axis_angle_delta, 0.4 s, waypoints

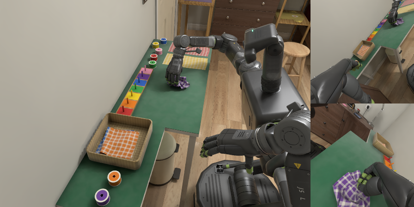R 426 -317 850, 0 0 -100, 28 96 0, 0, tips 17 39 125, 21 53 124, 4 51 122, -13 60 122, -27 62 109. L 286 334 1083, 0 0 -100, -86 52 0, 96, tips 15 12 123, 21 -106 124, 4 -106 125, -13 -107 122, -28 -104 102. Base. Camera 446 702 1598, 7 -74 -67, -100 -9 -1

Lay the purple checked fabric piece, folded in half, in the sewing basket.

right position: 0.0 -0.4 15.6; rotation: 0.07 0.00 1.00 2.2; gripper: 0.0; thumb: 0.1 0.4 -0.1; index: 0.0 -0.3 -0.1; middle: 0.0 0.0 0.0; little: 0.0 0.0 0.0
left position: 0.0 0.0 0.0; rotation: -0.96 0.29 -0.04 0.1
base: 0.0 0.0 0.0
